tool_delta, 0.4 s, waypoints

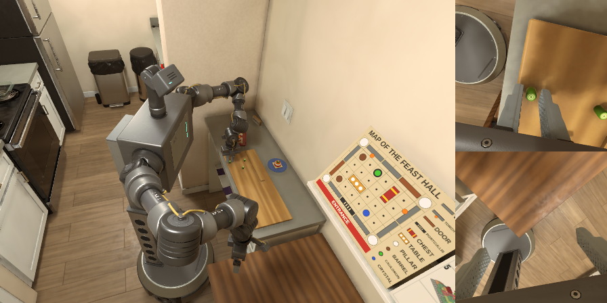R 85 956 448, 0 100 0, -19 0 -98, 110. L 67 1182 1160, 0 100 0, 96 0 28, 21. Base. Camera 1217, 3 69 72, 100 -4 0

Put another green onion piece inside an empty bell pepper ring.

R500500500 L501499500500500500493
